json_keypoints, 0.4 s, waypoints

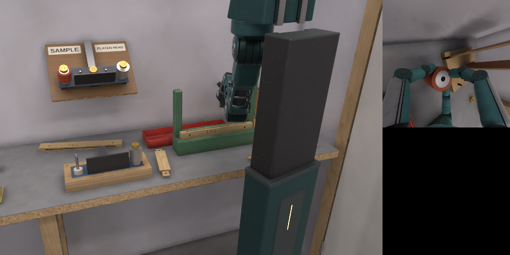R 525 -371 93, 11 -68 -72, -80 -50 34, 38, tips 0 -34 152, 12 7 146, -30 17 152. Base. Camera -706 770 745, 74 -52 -42, -56 -83 2
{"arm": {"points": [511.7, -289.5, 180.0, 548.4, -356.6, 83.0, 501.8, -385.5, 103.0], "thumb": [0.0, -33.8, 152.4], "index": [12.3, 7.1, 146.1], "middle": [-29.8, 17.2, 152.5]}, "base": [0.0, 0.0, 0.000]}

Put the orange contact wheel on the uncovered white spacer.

{"arm": {"points": [479.7, -196.8, 269.8, 546.4, -233.6, 174.6, 518.0, -266.2, 177.1], "thumb": [0.0, -19.2, 148.0], "index": [11.9, 6.5, 145.7], "middle": [-9.9, 6.2, 144.5]}, "base": [-0.1, 0.0, 0.000]}
